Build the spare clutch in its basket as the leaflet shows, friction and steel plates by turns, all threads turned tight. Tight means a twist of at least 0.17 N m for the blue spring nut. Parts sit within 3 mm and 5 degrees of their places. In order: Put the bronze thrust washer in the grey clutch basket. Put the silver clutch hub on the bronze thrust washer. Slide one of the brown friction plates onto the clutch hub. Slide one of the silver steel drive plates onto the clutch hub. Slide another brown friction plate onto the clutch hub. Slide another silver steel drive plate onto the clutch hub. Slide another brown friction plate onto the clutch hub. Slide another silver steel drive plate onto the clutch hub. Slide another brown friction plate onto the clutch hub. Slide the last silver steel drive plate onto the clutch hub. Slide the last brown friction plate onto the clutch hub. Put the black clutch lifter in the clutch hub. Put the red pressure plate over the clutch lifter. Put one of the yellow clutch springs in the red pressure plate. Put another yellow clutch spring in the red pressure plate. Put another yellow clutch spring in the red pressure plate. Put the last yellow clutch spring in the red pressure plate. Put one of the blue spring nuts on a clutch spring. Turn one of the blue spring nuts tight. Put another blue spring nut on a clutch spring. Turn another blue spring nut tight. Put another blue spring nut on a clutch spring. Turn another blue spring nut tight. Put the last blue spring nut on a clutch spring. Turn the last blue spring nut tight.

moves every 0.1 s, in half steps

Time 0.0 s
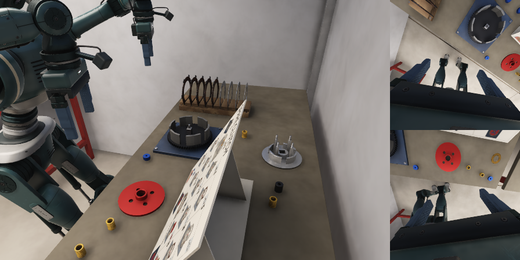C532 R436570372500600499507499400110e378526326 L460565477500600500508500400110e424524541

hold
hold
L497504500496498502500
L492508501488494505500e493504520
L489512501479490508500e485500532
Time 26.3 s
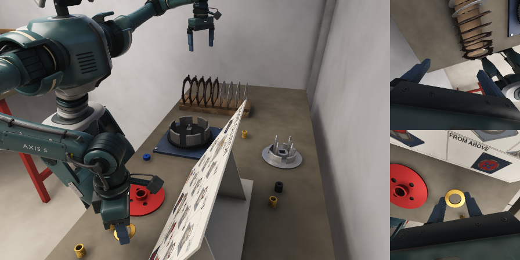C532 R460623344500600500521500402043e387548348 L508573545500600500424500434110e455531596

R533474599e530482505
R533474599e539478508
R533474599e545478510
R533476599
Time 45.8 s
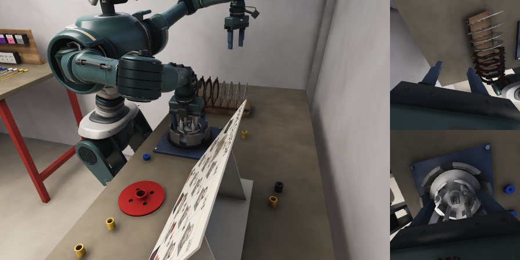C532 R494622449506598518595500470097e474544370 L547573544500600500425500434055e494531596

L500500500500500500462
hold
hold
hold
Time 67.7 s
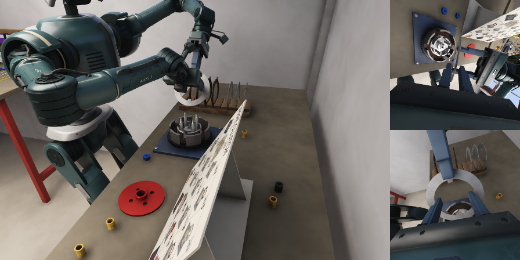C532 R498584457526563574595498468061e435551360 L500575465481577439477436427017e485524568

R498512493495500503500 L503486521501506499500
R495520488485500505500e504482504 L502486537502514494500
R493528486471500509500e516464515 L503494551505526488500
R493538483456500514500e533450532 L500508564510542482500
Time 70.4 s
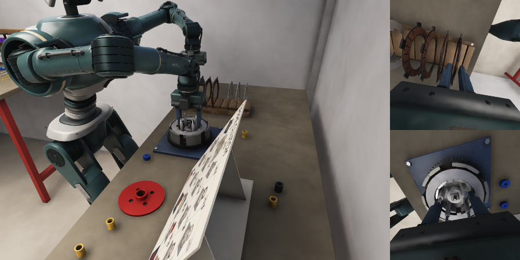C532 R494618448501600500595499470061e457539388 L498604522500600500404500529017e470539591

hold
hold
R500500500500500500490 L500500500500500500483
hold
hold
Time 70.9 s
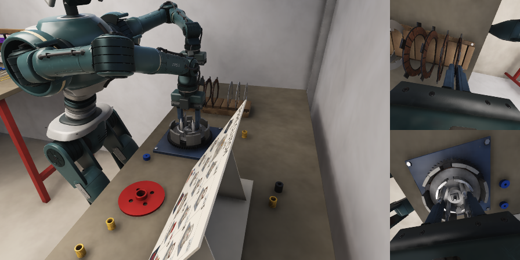C532 R494618448501600500595499470051e457539388 L498604522500600500404500529004e470539591

hold
hold
hold
R500494500 L501500499
R500484500 L498498496504500498500
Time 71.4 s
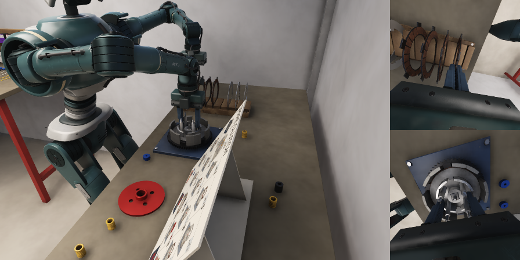C532 R494617448500600500595499470051e457538388 L498604522500600501404500529003e470539591

R500466500e494478498 L498496490510500495500
R500446500503502500500e488468492 L495492482517500493500
R500434503514506499500e480472477 L491482476518500495500
R500434506528514498500 L491470476517500493500
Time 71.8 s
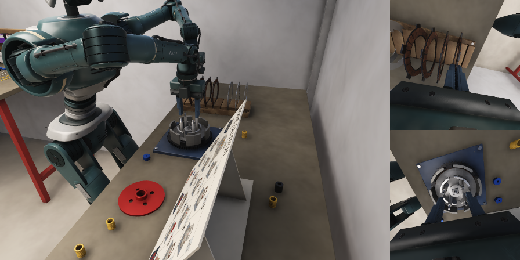C532 R495605449501600507594501466051e454533386 L498602520504599513404500529003e476535585

R502436510540522498500 L494452476508496497500
R502442513552530498500 L496446475499488504500
R505444515561534498500 L499450467494474510500e507472483
R507444514562534496500 L500460452488458516500e514474472
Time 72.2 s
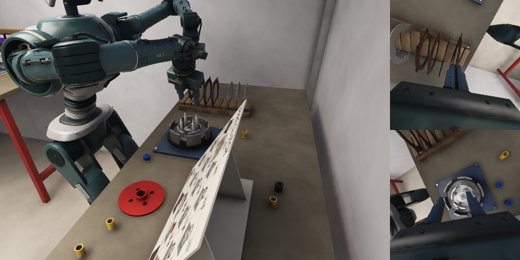C532 R495592452509589544585516450051e445537371 L497591513498599512401496515003e479529580

R506446511559532496500 L499468435483446519500e518484471
R506448511556530497500 L498474426479438524500e518492471
R506456508547526499500 L501478423477436525500e517496475
R503470505531518498500 L502478422477436525500e514500481
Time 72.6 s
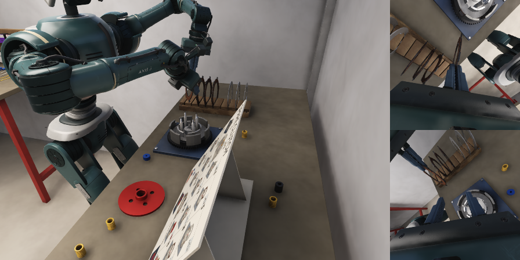C532 R496582453523567570574535443051e434544360 L497586497479597491407477472003e483526573

R503484503518508497500 L504476420477434525500e512502484
R501494501 L504476420477434525500e508502488
L505476422477434525500
R499500501500500500500 L505474422477434525500
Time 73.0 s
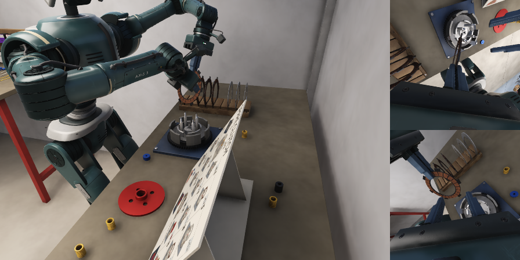C532 R497581454525563574573538443051e432546358 L498581480473589463436454438003e485527570

L508474424479438524500
L509476430480442522500e502496494
L508482443484452518500e501492493
L505488461488466511500e499494499
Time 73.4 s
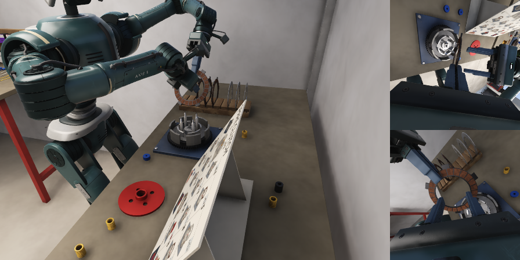C532 R497581454525563574573538443051e432546358 L500576466479578442472438427003e486526568

L503492479492482506500
L501496493497492503500
L499498499499498501500
L500500500
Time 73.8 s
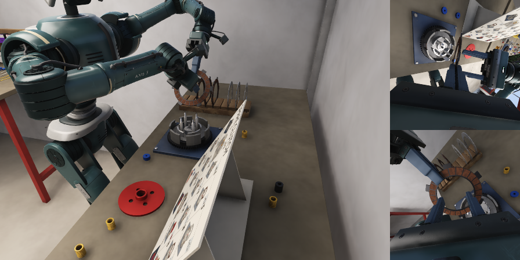C532 R497581454525563574573538443051e432546358 L500575464481576438478435427003e486526568

hold
R501502501
R503506505499498499500
R506512511
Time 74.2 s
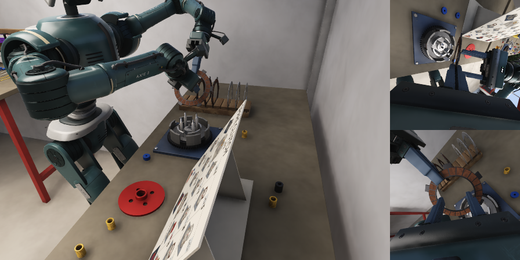C532 R497581454525563573574537444051e433546359 L500575464481576438477435427003e486526568

R507514514499498499500
R507512514500498497500
R504508511
R503506505
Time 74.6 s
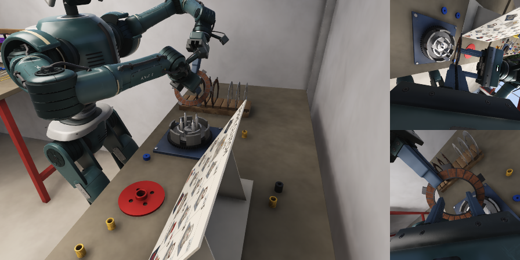C532 R498584457525563574575536444051e435548360 L500575464481576439477436427003e486526568

hold
R500500500
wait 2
R499500499500500500527
hold
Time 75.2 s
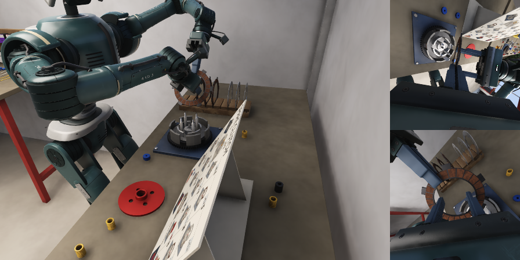C532 R498584457525563574575536444055e435548360 L500575464481576438477436427003e486526568

R499500501499500501500
hold
hold
R500500500
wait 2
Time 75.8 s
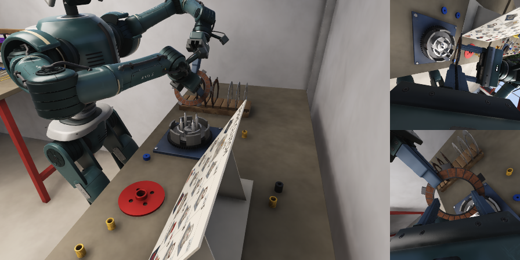C532 R498584457524564573575536444074e436547361 L500575465481576439477436427003e486526568

L500500500500500500514
hold
hold
hold
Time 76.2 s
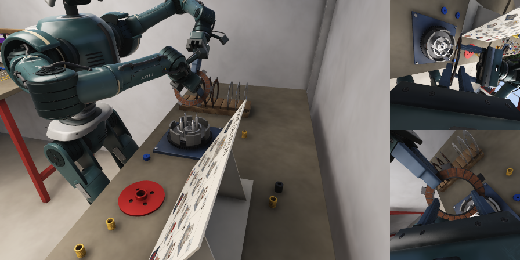C532 R498584457524564573575536444074e436547361 L500575464481576439477436427017e486526568

R499502499 L500496503
R498504496 L502490510
R497512492494496500500 L508484521501506496500
R495520488483490501500e507488507 L517484532504514493500
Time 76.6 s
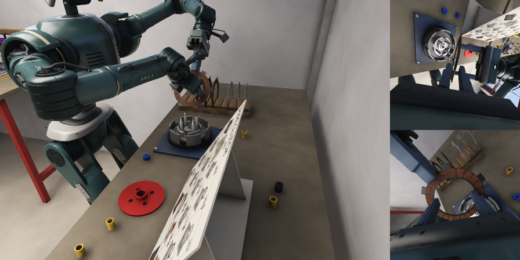C532 R498585456523565572575535444074e435548360 L501574467480577439475436427017e485526570

R493530486469484502500e519472517 L528496544506526487500
R492536485455476503500e536456537 L537512552510542482500
R492540482444472503500 L544526555513552477500
R492540482439468505500 L549536557514558475500e514510481
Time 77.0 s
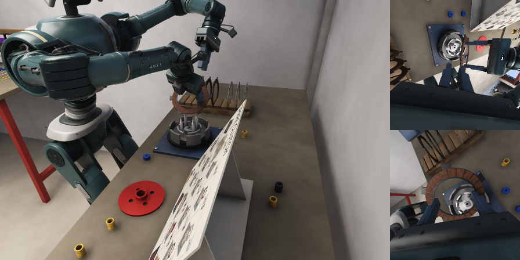C532 R496593453512585552584520449074e442540367 L508575477475584451448446434017e486529570

R492538482437468505500 L550538558514560472500e514506481
R493538481438468504500 L552540559515562471500e514504478
R495540482446472503500 L555538559515562471500e512504481
R496546486459480504500 L556538558515562471500
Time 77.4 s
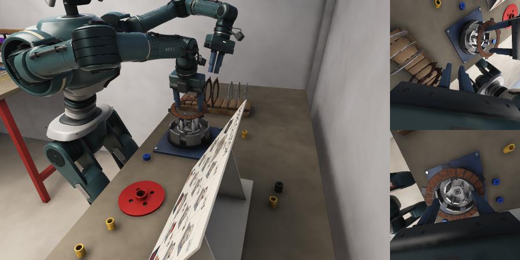C532 R495602449501599511593503464074e452532383 L520584490476593472414466461017e489530566

R497552492475488502500 L554538556515562471500
R498558496489494501500 L556538558514560472500
R499554499 L556536555514558472500
R500544500 L553538552514556472500e500504503
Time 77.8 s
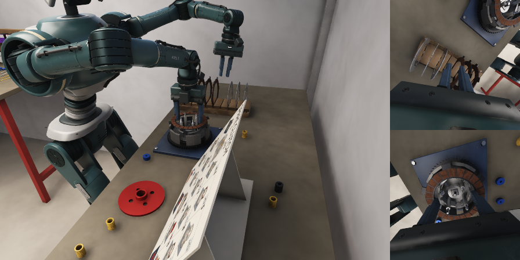C532 R494614448500600499595500470074e456536388 L531592503488599491401488501017e490533565

R500528500 L544538544511548478500
R500516500 L533538532509536484500
R500506500 L521538519505522488500
R500502500 L509536508
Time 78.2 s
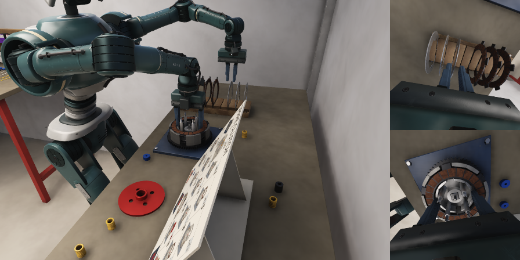C532 R494618448500600499595500470074e457538389 L539600510499600500404500528017e490535566

L501530501501502499500
L500520500
L500512497500500500500
L500504500
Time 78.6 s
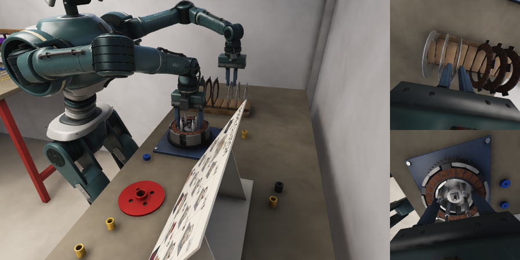C532 R494618448500600499595500470074e457538389 L539605510500600500404500529017e491537565

L500500500
hold
hold
R500500500500500500490 L500500500500500500483
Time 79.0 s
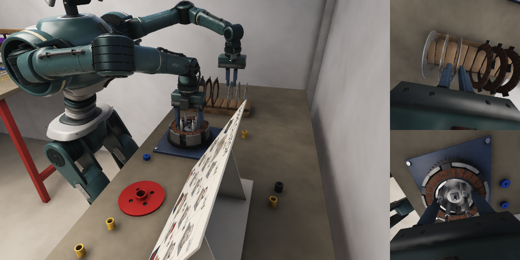C532 R494618448500600499595500470074e457538389 L539605510500600500404500529017e491537566

R500500500500500500490
R500500500500500500490
R500500500500500500488
hold
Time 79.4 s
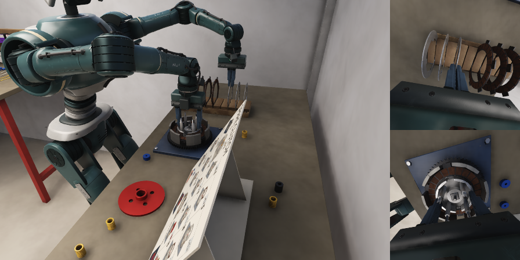C532 R494618448500600499595500470064e457538389 L539605510500600500404500529002e491537566

hold
hold
hold
R500494500 L500498500
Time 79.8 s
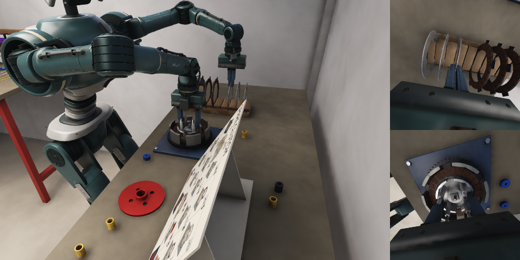C532 R494618448500600499595500470052e457538389 L539605510500600500404500529002e491537565

R500486500 L499496499
R500470500 L499486499
R500452500503500500500e491472495 L499472501
R500440503510500498500 L499454501499498501500
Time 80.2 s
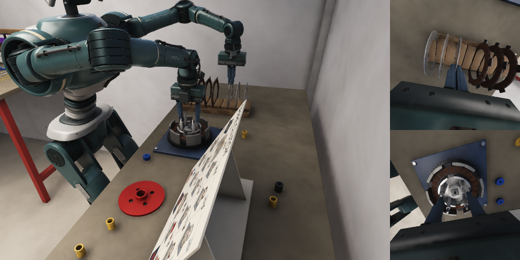C532 R494610448500600501595500470052e456535388 L539601510500600500404500529002e490536566

R502434507521500492500 L497436500499496501500e493472499
R505436510535500488500 L499422499498488506500e493468496
R505438512549500484500 L497412497496478510500e494468492
R507442514560500481500 L496404496492466515500e496470489
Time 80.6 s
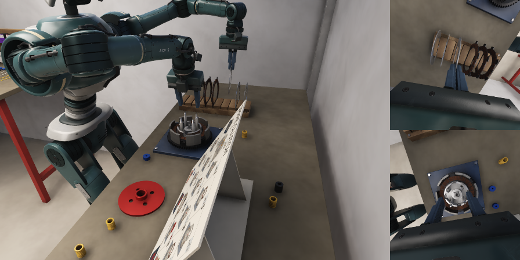C532 R495596451510595530595499470052e448533376 L538584510495600497402495517002e489530565

R505442515564500479500 L496400496490456520500e496470486
R505442515560500481500 L492402491489452522500e496470483
R507446514556502482500 L485416484489450522500
R505456510544502486500 L473442470489450522500
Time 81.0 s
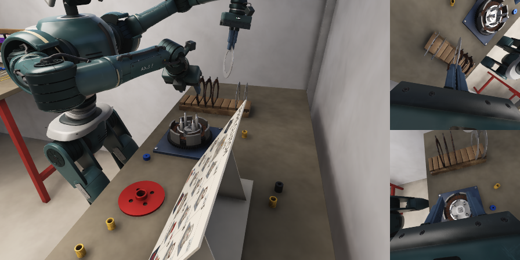C532 R496584453523571566595499468052e436544361 L536564507482597483404479482002e488524562

R503468505531500490500 L459472453487450523500
R503482503517500493500 L445500438487450523500
R501494501507500498500 L436518427487450523500e493506520
L430528422487450523500e493506520
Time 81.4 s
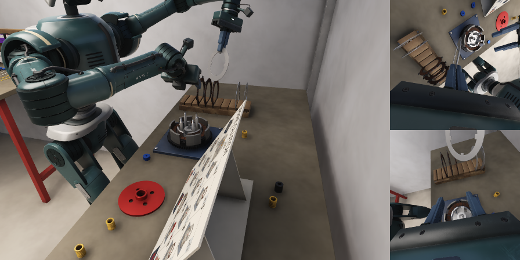C532 R497581454525563574595499468052e432549358 L524565493475591467421461452002e487524565

L430530419487448523500e493508520
L431530421487448523500e495508514
L431530421486450525500e495506512
L436528425487452523500
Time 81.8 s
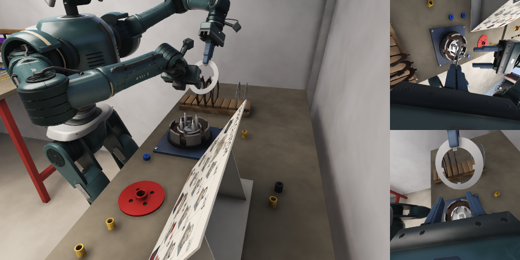C532 R497581454525563573595499469052e432549358 L509571476476583449452444432002e485526569

L442526430489454522500
L454522443491464516500
L468516461494476510500
L482508478495486506500
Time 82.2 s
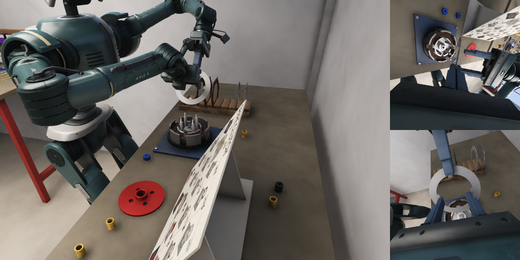C532 R497581454525563573595499468052e432549358 L500575465480577439476436427002e485526568

L494504492497494503500
hold
hold
hold
R499504504
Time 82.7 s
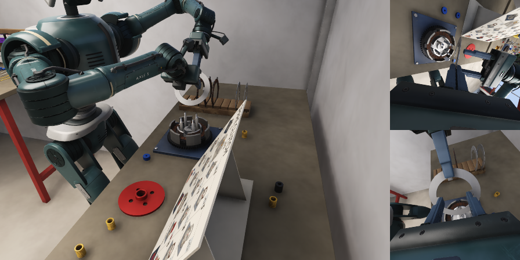C532 R497581454525563573595499469052e432549358 L500576464481577439477436427002e486526568

R501508508
R504514514500498500500
R505516515
R504512511
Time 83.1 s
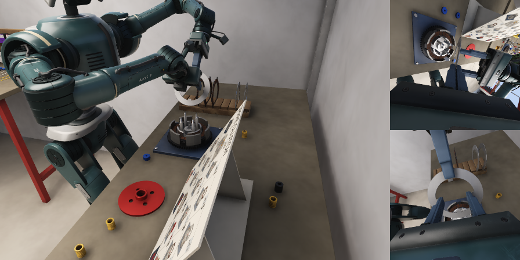C532 R497583456525563574595499469052e434550360 L500576464481577439477436427002e486526568

R502506507e507494507
R502504504
hold
R500500500
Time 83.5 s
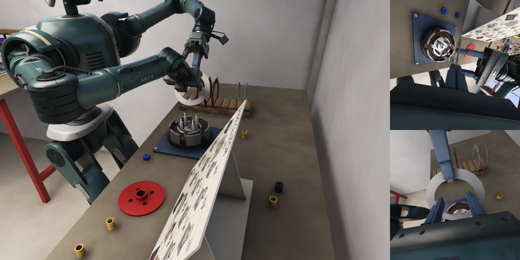C532 R498584457525563574595499469052e435550360 L500576464481577439477436427002e486526568

hold
R500498500500500500513
hold
R501500499
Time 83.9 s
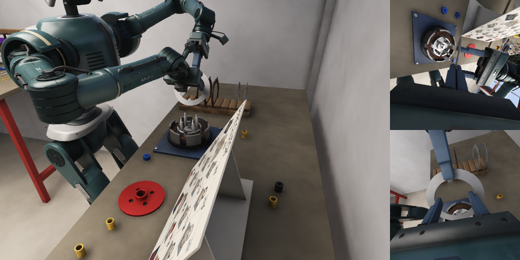C532 R498584457525563574595499469061e435549360 L500576464481577439477436427002e486526568

hold
hold
R500500500500502500500
hold
hold
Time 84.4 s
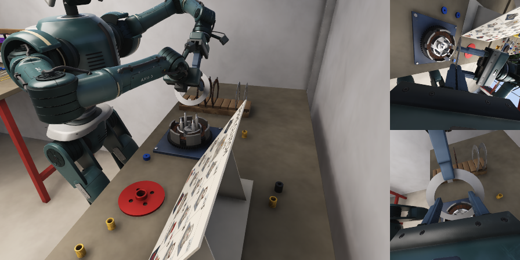C532 R498584457525563574595499469061e435549360 L500576464480577439477436427002e486526568

L500498500500498500515
hold
L500500500500500500500
hold
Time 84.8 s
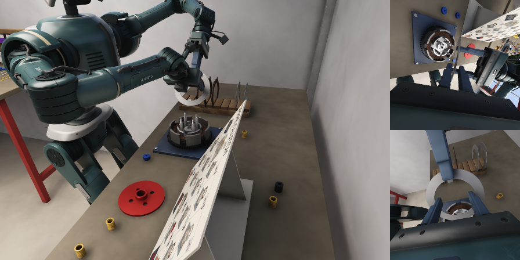C532 R498584457525563573595499469061e435549360 L500575464481577439477436427017e486526568

L500500503
R499502499 L502492507
R497506495497500500500 L504484514501502499500
R496516489489500504500 L506482529502512494500e490496515
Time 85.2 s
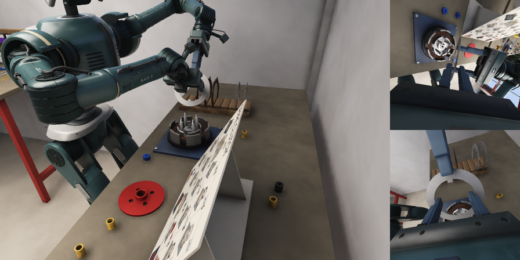C532 R498585457525564573595499469061e435549360 L500574466481577439476436427017e485526569

R496526486478500507500 L507488546505526488500e488498516
R495534485462498512500 L506504556509542481500
R493540483450498517500 L505518561514554475500
R492542482442498521500e552436562 L505528563515562471500
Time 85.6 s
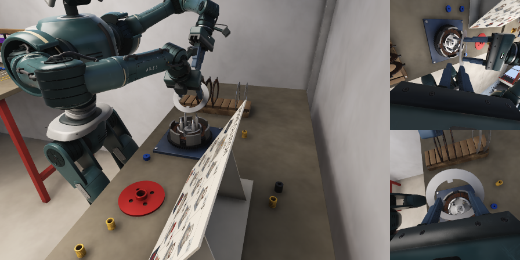C532 R496592454518582554595499470061e440542365 L502574477475583451448446434017e483526572

R492542479436500521500 L505532566517566469500
R493540481437500519500 L505534566517568469500
R493540481444500518500 L507534565517568469500e496498504
R493546486458498514500 L508532566517568469500
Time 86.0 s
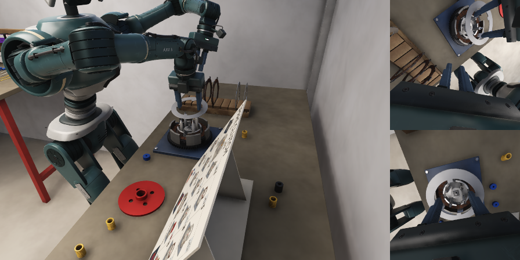C532 R495601450504599513595500470061e451532382 L503581491477594474412468465017e483528573

R495552490474498509500 L508530566517566469500
R497556495486500504500 L510532565517566469500
R499554499e512520513 L512532564515564471500
R499544501e507516507 L511534566514554475500
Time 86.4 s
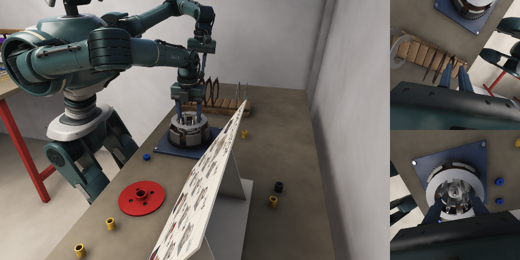C532 R494613448500600500596500470061e456535388 L505588506491599494401492509017e480530578

R499530501 L508536569510540482500
R500518500 L507540562506522490500
R500510500 L506544548502510494500
L503544527e487518518
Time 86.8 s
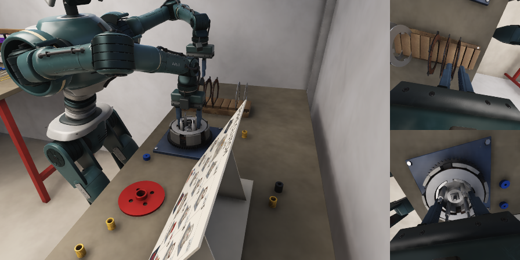C532 R494618448500600500596500470061e457538389 L506597519500600500404500529017e475536586

L501540511e497508503
L500528503
L500518500
hold
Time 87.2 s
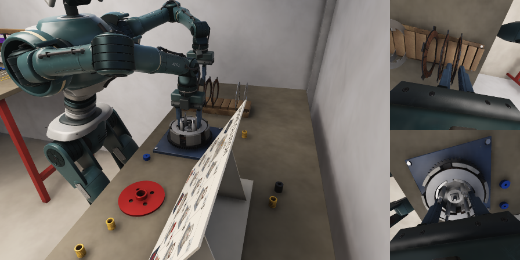C532 R494618448500600500596500470061e457538389 L507603520500600500404500529017e474538587

hold
hold
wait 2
L501500499
hold
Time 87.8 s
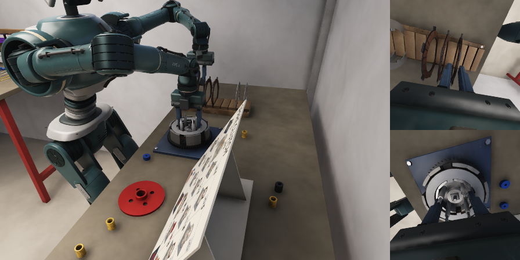C532 R494618448500600500596500470061e457538389 L507604520500600500404500529017e474538587

hold
hold
R500500500500500500490 L500500500500500500483
hold
hold
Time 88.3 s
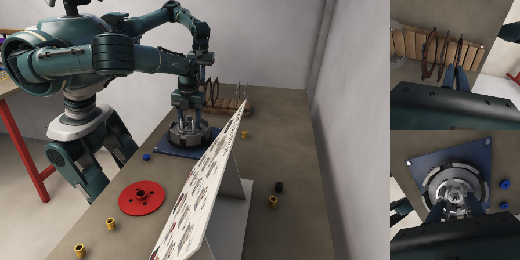C532 R494618448500600500596500470051e457538389 L507604520500600500404500529004e475538587

hold
hold
L501500501500500500500
R500494500 L500500500
